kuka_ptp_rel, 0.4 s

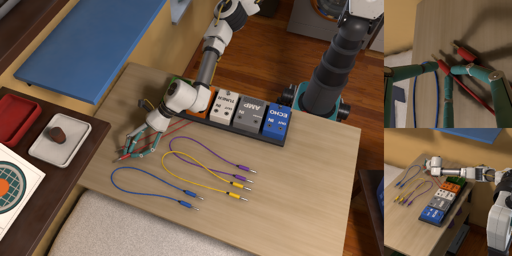R joints 49 44 -54 55 19 -46 -114, 791 -633 805, 59 -46 -67, -53 41 -75, 18, tips 0 -25 200, 9 7 201, -8 6 200. Torso joints 357. Base. Camera 1217 -200 1842, -49 -22 -84, -37 93 -2

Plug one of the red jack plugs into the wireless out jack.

PTP_REL {A1 0.58, A2 -0.44, A3 0.02, A4 -1.57, A5 -0.82, A6 1.52, A7 0.31}
GRIP(2.4)
SET_index({index_x -0.1, index_y 1.4, index_z -0.5})
SET_middle({middle_x 1.3, middle_y -4.3, middle_z -1.3})
